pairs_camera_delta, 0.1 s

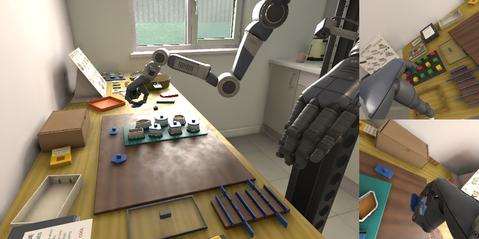R -189 -65 965, 0 91 41, -100 -2 4, 2, tips 18 34 106, 18 57 108, 7 44 67, -10 40 60, -21 39 54. L 213 40 346, 1 91 41, 92 -17 36, 96, tips 15 12 123, 21 -106 124, 4 -106 125, -13 -107 122, -28 -104 102. Base. Camera 1278, -1 -91 -41

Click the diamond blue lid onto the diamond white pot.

R: position x=+12 y=+2 z=-32 rotation rx=+0.1 ry=+8.4 rz=+3.2 grip=-2 thumb thumb_x=+0 thumb_y=+5 thumb_z=-3 index index_x=+1 index_y=-7 index_z=-4 middle middle_x=+0 middle_y=+0 middle_z=-3 ring ring_x=+0 ring_y=+1 ring_z=-2 little little_x=+0 little_y=+1 little_z=-2 | L: position x=+0 y=+0 z=+0 rotation rx=+0.1 ry=+0.0 rz=+0.0 | base forward=+0 left=+0 turn_left=+0.0
